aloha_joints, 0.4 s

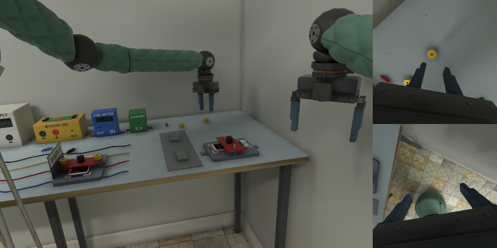R joints 32 39 -42 109 51 -104 45, 700 -238 920, 0 0 -100, 0 -100 0, 110. L joints 55 26 -55 54 56 -85 27, 977 310 834, -1 -1 -100, 12 -99 0, 40. Torso joints 836. Base. Camera 113 -374 1131, 69 65 -32, 67 -74 -6
[0.965, 0.452, -0.967, 0.940, 0.970, -1.478, 0.469, 0.36, 0.566, 0.687, -0.729, 1.896, 0.890, -1.818, 0.793, 1.00, 0.836, 0.000, 0.000, 0.000]

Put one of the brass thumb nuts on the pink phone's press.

[0.971, 0.424, -0.960, 0.843, 0.956, -1.432, 0.455, 0.36, 0.565, 0.688, -0.728, 1.897, 0.890, -1.818, 0.793, 1.00, 0.836, 0.000, 0.000, 0.000]
